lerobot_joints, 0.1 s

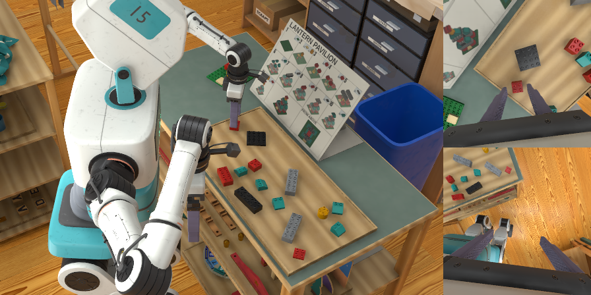R joints 131 68 -82 132 -45 111 -106, 240 -260 1063, 0 0 -100, 0 -100 0, 128. L joints 96 77 -107 119 86 -80 30, 372 361 801, 0 0 -100, -20 -98 0, 54. Torso joints 284. Base. Camera 251 -1136 2146, 4 71 -70, 100 -2 3
{"right_j1.pos": 131.5, "right_j2.pos": 67.7, "right_j3.pos": -82.4, "right_j4.pos": 131.8, "right_j5.pos": -45.1, "right_j6.pos": 111.0, "right_j7.pos": -106.0, "right_grip.pos": 100, "left_j1.pos": 96.4, "left_j2.pos": 77.4, "left_j3.pos": -106.6, "left_j4.pos": 118.5, "left_j5.pos": 86.0, "left_j6.pos": -80.3, "left_j7.pos": 29.7, "left_grip.pos": 42, "t1.pos": 284.0, "forward.pos": 0.0, "left.pos": 0.0, "turn_left.pos": 0.0}

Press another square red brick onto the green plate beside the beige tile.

{"right_j1.pos": 131.5, "right_j2.pos": 67.7, "right_j3.pos": -82.4, "right_j4.pos": 131.8, "right_j5.pos": -45.1, "right_j6.pos": 111.0, "right_j7.pos": -106.0, "right_grip.pos": 100, "left_j1.pos": 94.6, "left_j2.pos": 76.8, "left_j3.pos": -107.3, "left_j4.pos": 117.9, "left_j5.pos": 84.6, "left_j6.pos": -78.2, "left_j7.pos": 29.5, "left_grip.pos": 35, "t1.pos": 284.0, "forward.pos": 0.0, "left.pos": 0.0, "turn_left.pos": 0.0}
